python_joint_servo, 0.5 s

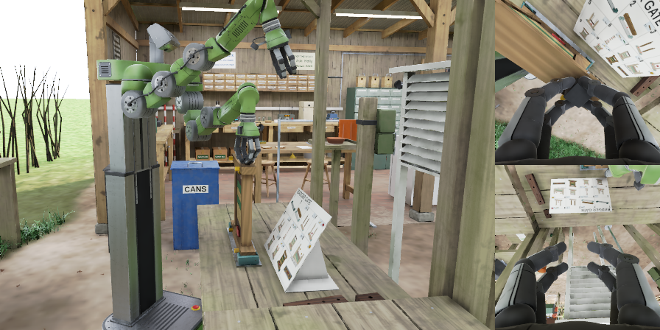R joints 3 118 -5 19 131 151 2, 702 -179 1439, 31 20 -93, -50 87 2, 31, tips 18 -24 147, 18 23 147, -18 24 146, -18 -24 147. L joints -36 38 65 13 112 157 -55, 531 -124 1109, -1 0 -100, 93 -38 -1, 4, tips 21 9 145, 18 -11 145, -18 -9 145, -18 12 145. Torso joints 733. Base. Camera 1112 -1545 1364, -37 91 -18, 93 38 1
right.servo_j([0.054, 2.067, -0.095, 0.335, 2.289, 2.629, 0.038])
right.gripper.move(0.031)
right.move_thumb(0.018, -0.024, 0.147)
right.move_index(0.018, 0.023, 0.147)
right.move_middle(-0.018, 0.024, 0.146)
right.move_ring(-0.018, -0.024, 0.147)
left.servo_j([-0.621, 0.669, 1.130, 0.228, 1.955, 2.748, -0.953])
left.gripper.move(0.004)
left.move_thumb(0.021, 0.009, 0.145)
left.move_index(0.018, -0.011, 0.145)
left.move_middle(-0.018, -0.009, 0.145)
left.move_ring(-0.018, 0.012, 0.145)
torso.move(0.733)
base.move(0.000, 0.000, 0.000)

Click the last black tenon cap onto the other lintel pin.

right.servo_j([0.054, 2.040, -0.052, 0.328, 2.274, 2.649, 0.024])
right.move_middle(-0.018, 0.023, 0.146)
left.servo_j([-0.625, 0.667, 1.144, 0.224, 1.946, 2.750, -0.954])
left.gripper.move(0.000)
left.move_thumb(0.018, -0.023, 0.122)
left.move_index(0.018, 0.035, 0.109)
left.move_middle(-0.018, 0.036, 0.107)
left.move_ring(-0.018, -0.034, 0.109)
torso.move(0.734)
